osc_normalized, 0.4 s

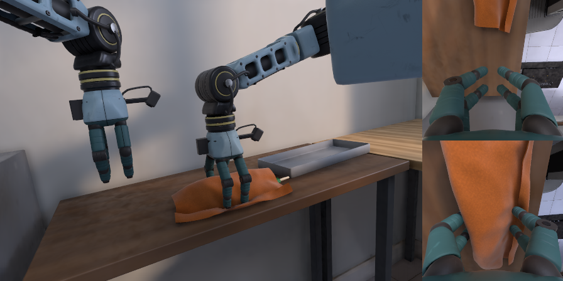R 382 71 15, 0 0 -100, -98 20 0, 64, tips 18 -40 131, 19 40 131, -19 39 131, -19 -42 131. L 412 273 110, 0 0 -100, -99 16 0, 15, tips 18 15 132, 19 -16 131, -19 -16 131, -19 16 131. Base. Camera -17 326 216, 85 -49 -18, -51 -85 -11

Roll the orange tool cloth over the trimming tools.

[-0.019, 0.002, -0.001, 0.000, 0.000, 0.000, -0.37, 0.000, -0.015, 0.000, 0.000, 0.036, 0.001, 0.000, 0.038, -0.006, 0.000, -0.008, -0.003, 0.000, 0.000, 0.000, 0.000, 0.000, 0.000, 0.73, 0.000, 0.000, 0.000, 0.000, 0.000, 0.000, 0.000, 0.000, 0.000, 0.000, 0.000, 0.000, 0.000, 0.000, 0.000]
